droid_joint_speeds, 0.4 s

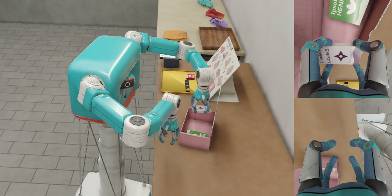R joints 78 55 -77 121 -94 83 128, 375 -177 150, 1 0 -100, -69 72 -1, 44, tips 0 -29 124, 29 0 123, 0 29 123, -29 0 124. L joints 71 38 -64 92 -101 92 -54, 477 136 132, 0 -1 -100, -50 -87 1, 67, tips 0 37 122, 38 0 122, 0 -44 123, -44 0 122. Torso joints 465. Base. Camera 585 -1329 1174, -22 80 -56, 96 28 2

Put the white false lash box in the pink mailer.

[0.00, 0.00, 0.00, 0.00, 0.00, 0.00, 0.00, 0.65, 0.000, 0.000, 0.000, 0.000, 0.000, 0.000, 0.000, 0.000, 0.000, 0.000, 0.000, 0.000, -0.17, -0.09, -0.20, -0.14, -0.19, -0.27, -0.65, 0.59, 0.000, 0.003, 0.001, 0.000, 0.000, 0.000, 0.000, 0.001, -0.004, 0.000, 0.000, 0.000, 0.000, 0.000, 0.000, 0.000]
